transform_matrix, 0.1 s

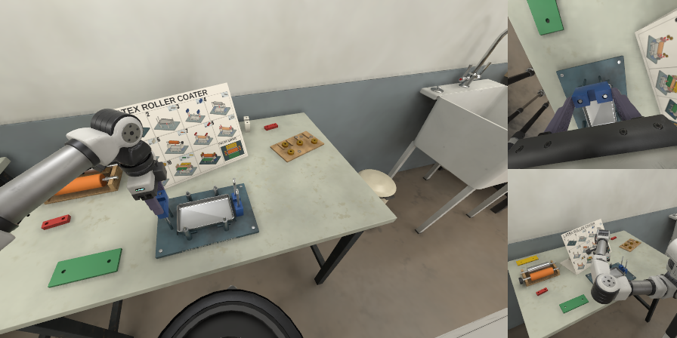R 631 138 138, 0 -1 -100, 100 1 0, 68. Base. Head -15 45. Camera 248 -22 579, 68 -19 -71, -26 -96 0
matrix: -0.005 1.000 0.005 0.631 1.000 0.006 -0.011 0.138 -0.011 0.005 -1.000 0.138; gripper: 0.068
base: 0.000 0.000 0.000
head: -0.268 0.788

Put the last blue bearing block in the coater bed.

matrix: -0.005 1.000 0.006 0.631 1.000 0.005 -0.011 0.139 -0.011 0.006 -1.000 0.099; gripper: 0.055
